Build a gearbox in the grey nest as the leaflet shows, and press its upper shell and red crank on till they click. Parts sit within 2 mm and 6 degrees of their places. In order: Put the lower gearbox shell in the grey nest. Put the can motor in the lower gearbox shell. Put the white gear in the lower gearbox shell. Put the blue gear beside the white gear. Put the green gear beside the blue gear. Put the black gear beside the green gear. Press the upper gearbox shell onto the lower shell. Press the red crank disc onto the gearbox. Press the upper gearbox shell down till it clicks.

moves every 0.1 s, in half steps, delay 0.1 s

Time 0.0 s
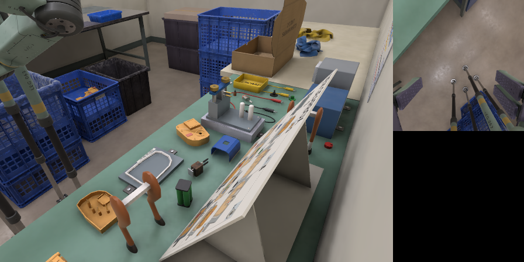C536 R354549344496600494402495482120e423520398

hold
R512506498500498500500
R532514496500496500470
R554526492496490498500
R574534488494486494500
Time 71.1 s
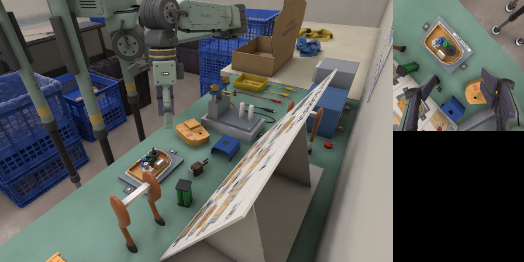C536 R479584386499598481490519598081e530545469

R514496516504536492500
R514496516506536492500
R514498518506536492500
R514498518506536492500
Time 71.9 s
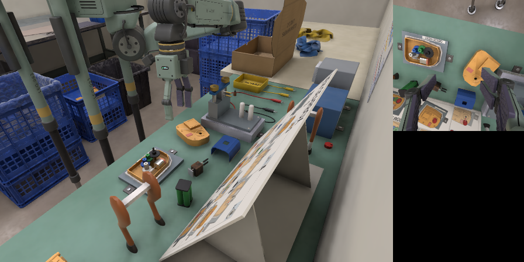C536 R485582393501599489545510589081e530544475

R516496520508536498500e492474520
R516496520508536498500e496486520
R516496520508536498500e496490514
R518496520508534498500e492476520
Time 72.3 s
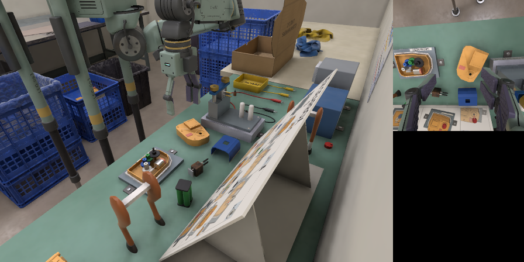C536 R489581398500600495568504573081e528540480

R516494520506532498500e492478522
R516494520506530500500e492480522
R514496514504522500500e492480518
R510498510502514500500e492482514
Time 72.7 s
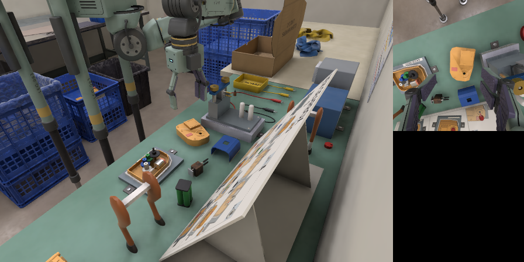C536 R492580402500600499582501557081e527535484

R504500506502506500500
hold
R500500500
hold
hold
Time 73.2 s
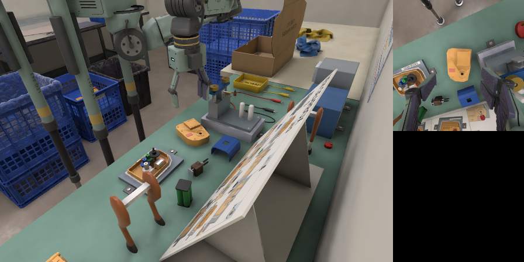C536 R493580402500600500584500555081e526534485

R500500500500492500500
R500502500500480500500
R500502500500468500500
R500502500500460500500
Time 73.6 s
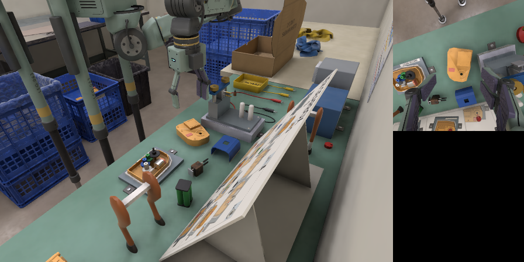C536 R493581402500600500575500566081e525532486

R500502500500454500500
R500502500500452500500
R500502500500450500500
R500502500500450500500
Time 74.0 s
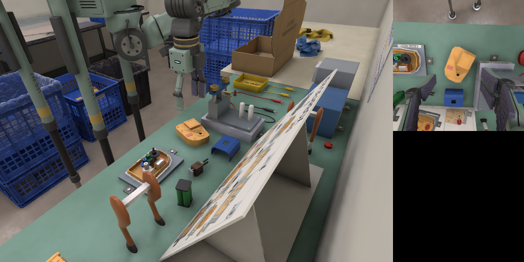C536 R493581402500600500547500588081e524528487

R500502500500450500500
R500502502500450500500e502506502
R500502500500450500500
R500502500500448500500
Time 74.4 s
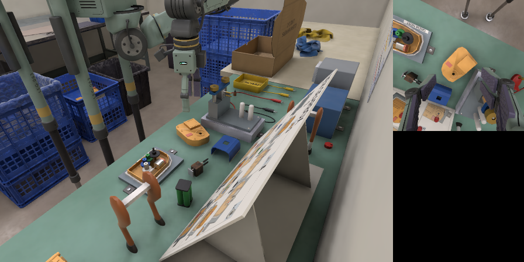C536 R493582402500600500509500600081e523526487

R500500500500450500500e496492504
R500502500498450500500e506516500
R502502500500450500500
R500502500500450500500e496492502
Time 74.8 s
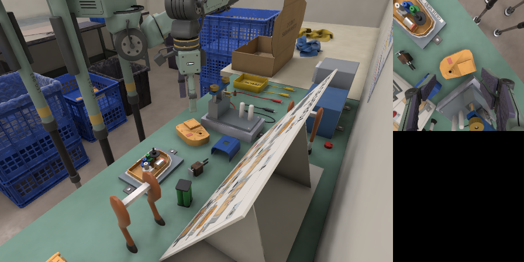C536 R493582402500600500471500596081e523526488

R500500500500448500500e504510498
R500502500500450500500e506514498
R500502500500450500500
R500502500500450500500
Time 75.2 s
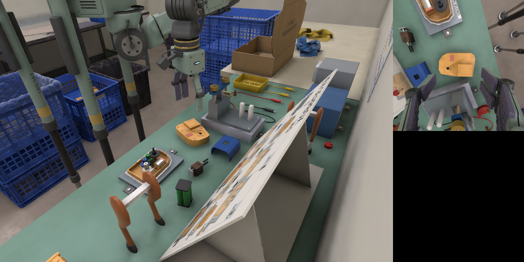C536 R493582402500600500437500578081e523526488

R500502500500448500500e502504500
R500502500500448500500e508516498
R500502500500450500500
R500502500500450500500e500500502
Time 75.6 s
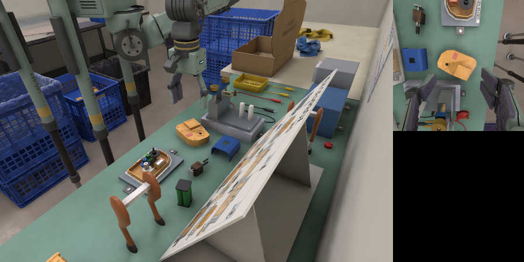C536 R493583402500600500412500547081e523525488

R500502502500450500500e506514500
R500502500500450500500
R500502500500450500500
R500502500500450500500e498498500
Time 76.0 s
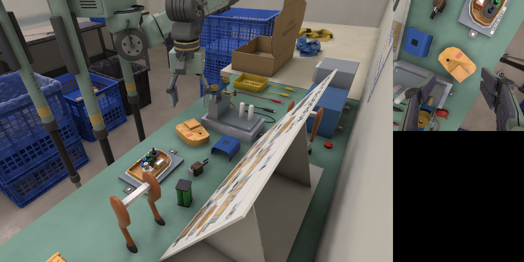C536 R493583403500600500401500510081e522525488

R500502500500450500500e506516496
R500502500500450500500
R500502500500448500500e500498504
R500502502500450500500e506516498
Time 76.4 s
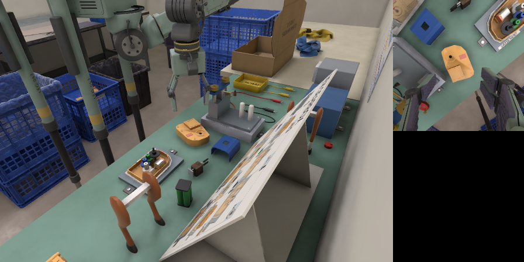C536 R493584403500600500404500472081e523526488

R500504500500456500500
R500502500500466500500
R500500500500474500500e498494502
R502500500500484500500
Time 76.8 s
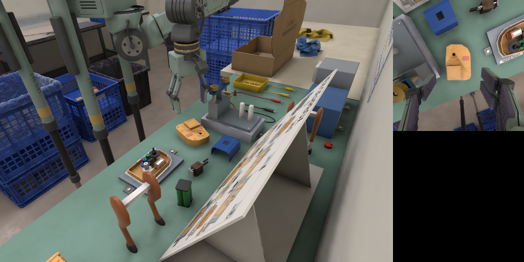C536 R493584403500600500416500446081e523526488

R502502500500492500500
hold
hold
hold
R500518500
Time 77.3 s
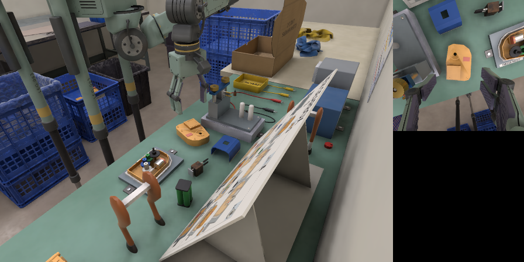C536 R493584403500600500418500443081e523526488

R500540500
R498560500
R500572500
R500570498
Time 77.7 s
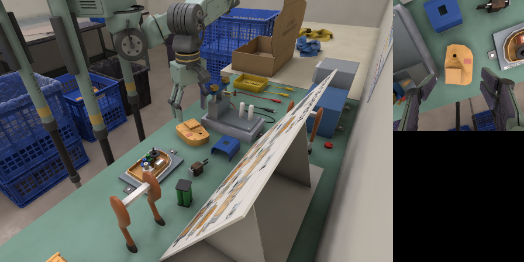C536 R493594403500600500418500443081e525531487

R500560500
R500546500
R500534500
R498520500
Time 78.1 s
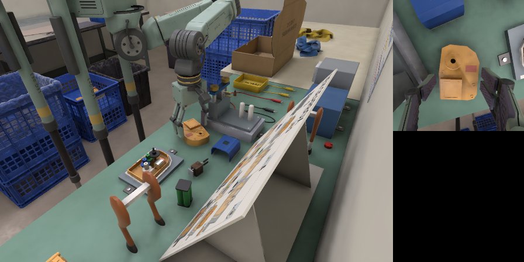C536 R493607403500600500417500444081e526535486

R500510500
R500502500
hold
R500500500500500500486
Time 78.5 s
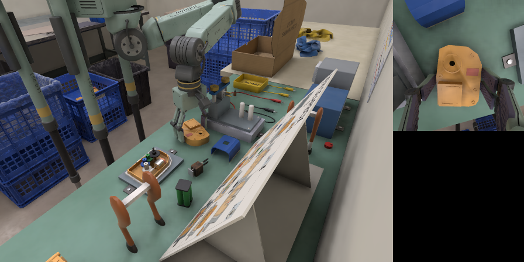C536 R493609403500600500417500444081e526536486

R500500500
hold
hold
hold
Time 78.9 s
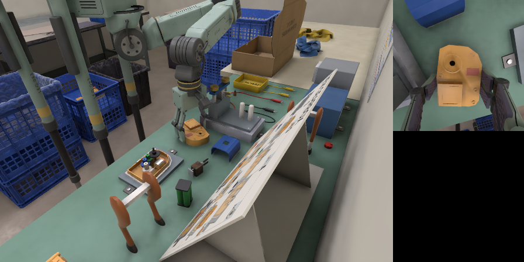C536 R493609403500600500417500444070e526535486

hold
hold
hold
R498480498
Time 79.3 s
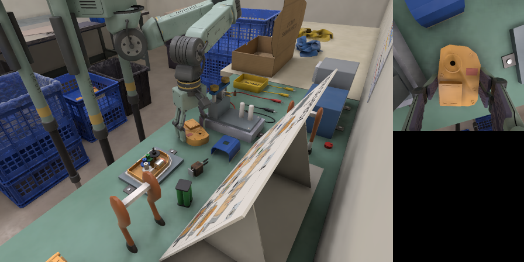C536 R493609403500600500417500444068e526535486

R496458496500496500500
R492440488500486500500
R486432480500476500500
R484440478500470500500e494468478
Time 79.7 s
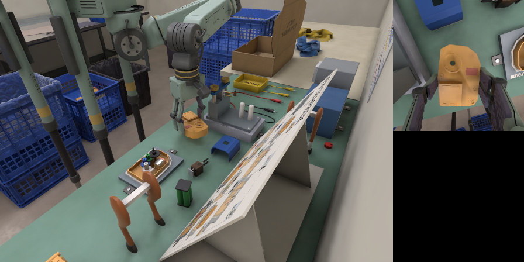C536 R491596400500600500423500436068e525529484

R488454482500466500500e500492478
R492472488500464500500e506510482
R494482492500464500500e502502488
R496488494500466500500
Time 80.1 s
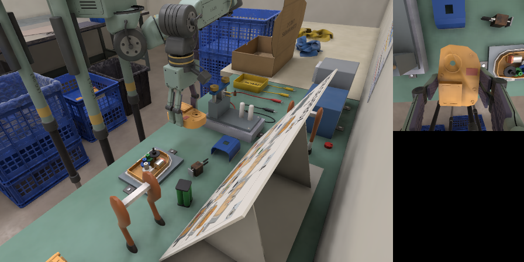C536 R489589397500600499443500418068e525528480

R496490496500470500500
R498494496500478500500e500496494
R498496496500486500500e506510494
R500498498500492502500
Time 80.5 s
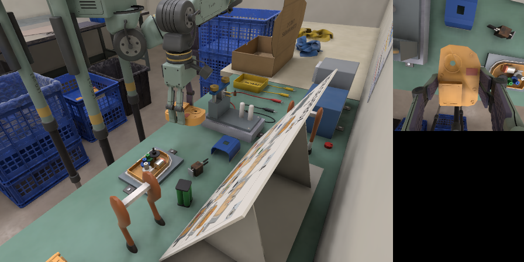C536 R488587396500600500459500409068e525527479

hold
hold
hold
B499498500
B497495502
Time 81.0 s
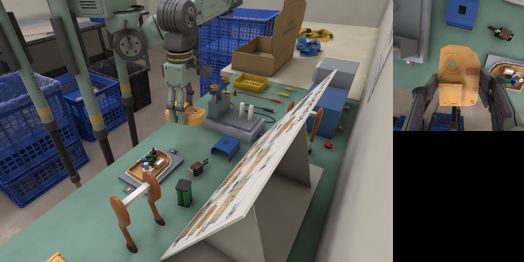C536 R488587396500600500460499408068e525527479

B494490505
B490484507
B487478509
B485474511
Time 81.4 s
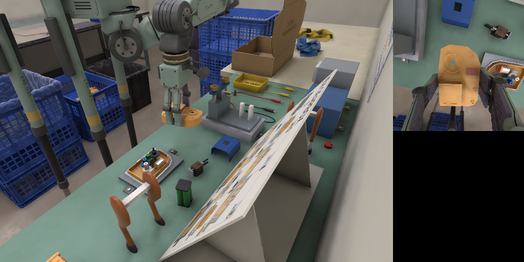C536 R485587393500600499462499408068e519527476

B483470513
B481466515
B479462517
B477460518
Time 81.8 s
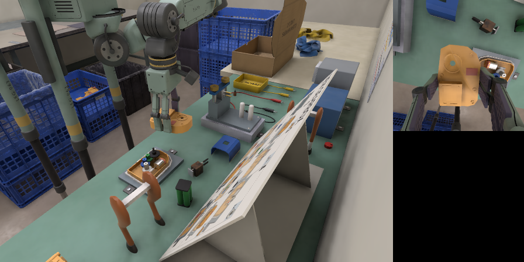C536 R477587385500600500466499406068e508527470

B476459518
B476458518
B477458518
B477459518
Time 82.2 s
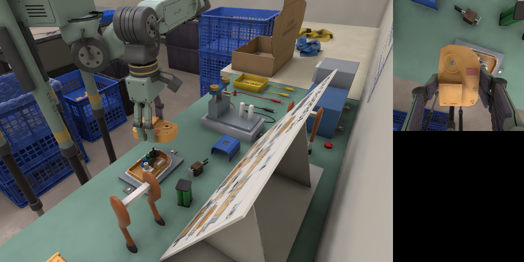C536 R467587375500600500471500404068e493527462

B478461517
B478463516
B480465515
B483469514
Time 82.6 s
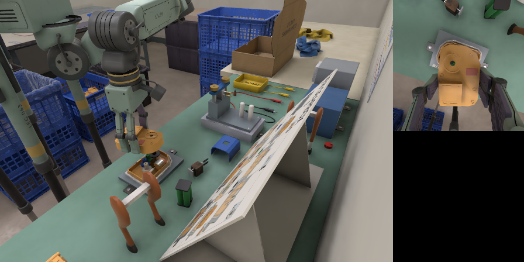C536 R459587365500600500476500403068e481527453

B485474512
B487478510
B490484507
B493488505
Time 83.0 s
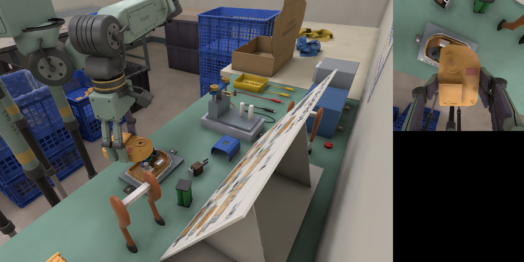C536 R455587359500600500479500402068e474527448

B497494502
hold
hold
hold
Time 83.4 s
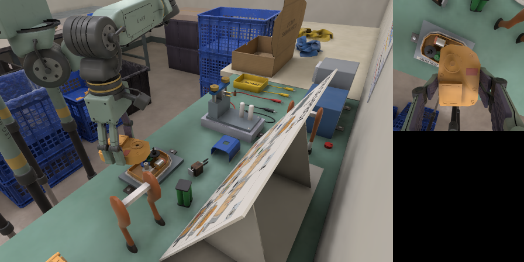C536 R454587358500600500479500402068e473527447

hold
hold
R504502502500492500500
R508504504500482500500
R510506506500474500500
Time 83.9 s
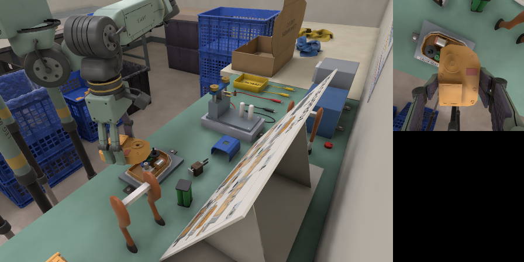C536 R455588359500600500484500401068e472526448

R512506508500470500500
R512506508500466500500e500510510
R512504506500464500500e508528506
R512506506500464500500e504518506
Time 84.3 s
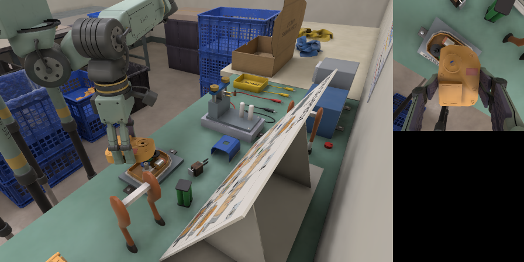C536 R457589360500600500508500400068e472528450

R510506506500464500500e496498508
R510504506500464500500e494492508
R510504506500466500500
R510506506500466500500
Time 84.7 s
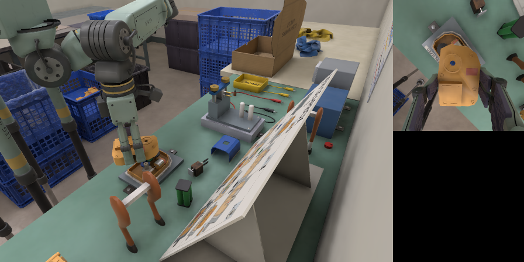C536 R460590361500600500535500406068e471528452

R510506506500464500500
R510504506500464500500e500508506
R512504506500464500500e506526506
R512506506500466500500e504518506
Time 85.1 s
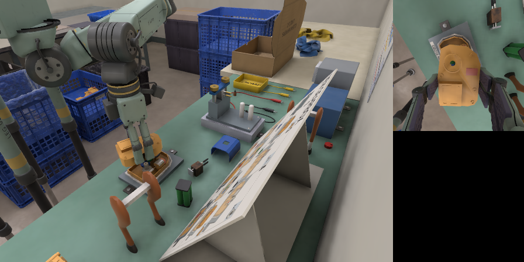C536 R462591363500600500559500419068e471529453

R512506508500464500500e496500508
R512506508500466500500e494494508
R510506506500470500500
R508504504500478500500
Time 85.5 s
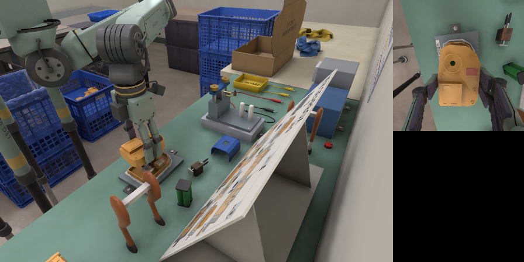C536 R465593364500600499578500438068e470529455

R508504504502484500500
hold
R500500502500498500500
hold
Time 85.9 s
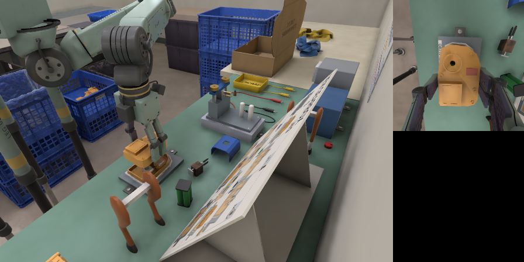C536 R466593365500600500584500446068e470528455

R500500500
hold
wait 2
R500500502
hold
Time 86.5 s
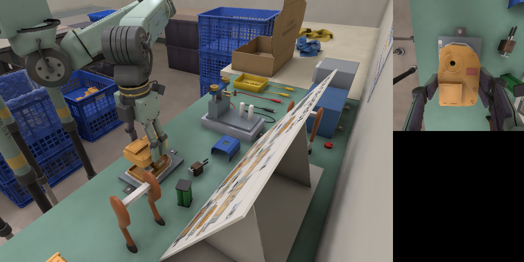C536 R466593365500600500584500446068e470528455

hold
hold
R500512498
R500526496
R500530496
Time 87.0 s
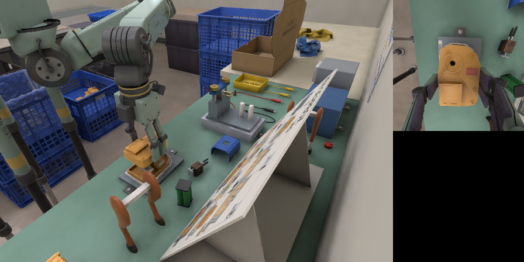C536 R466595365500600500584500446068e470529455

R500526498
R500522500
R500518500
R500516500
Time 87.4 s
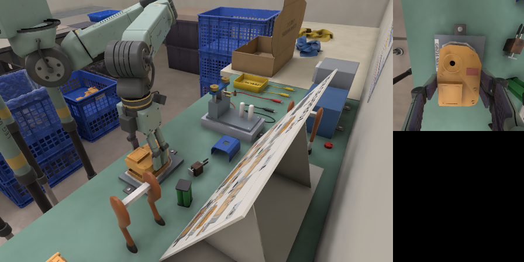C536 R466601365500600500584500446070e471531454

R500516500
hold
hold
R500502500
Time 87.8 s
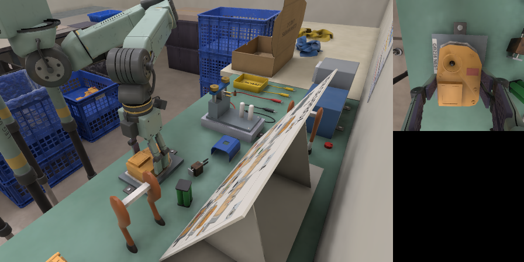C536 R466603365500600500584500446071e472532454

hold
R500502500500500500504
R500506500
R500512500
R500516500
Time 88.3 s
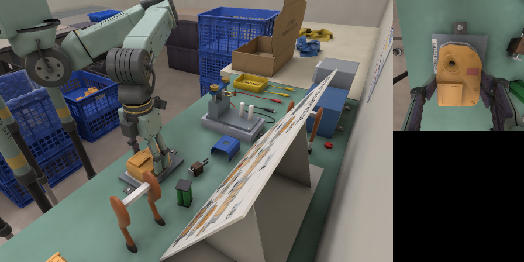C536 R466603365500600500584500446071e472532454

R500520500500500502500
R500524500
R500528500
R500530500
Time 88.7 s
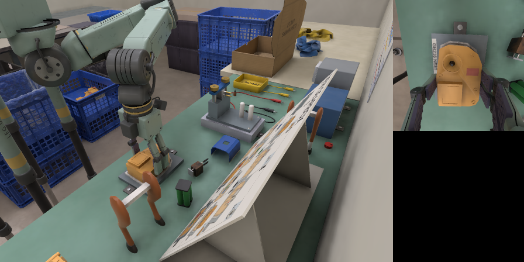C536 R466604365500600500584500446071e472532454

R500532500502500502500
R502528502
R500522502
R500512502
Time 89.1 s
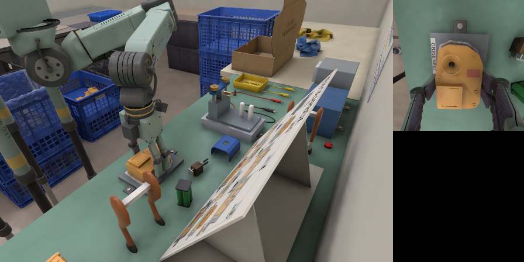C536 R466605365499600499584500446071e472533454

R500502502502500498500
R500494502
R500486500
R502486500
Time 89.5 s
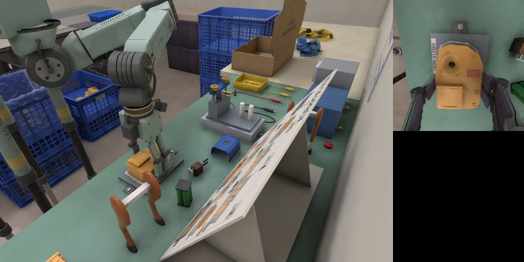C536 R466604365500600500584500446071e472532454

R500490500
hold
hold
hold
